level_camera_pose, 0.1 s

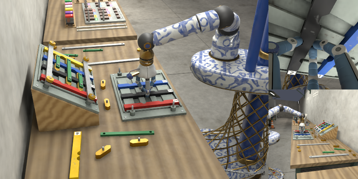R 55 751 1276, 2 99 12, -9 -12 99, 17, tips 0 -33 146, 9 3 146, -7 3 146. Base. Camera 784, 0 51 86, 100 0 0
R514688569502599512491488599017t500500500i500500500m500500500 B500500500

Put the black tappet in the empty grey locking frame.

R514687569502599513491488599053t500488501i517512501m480512500
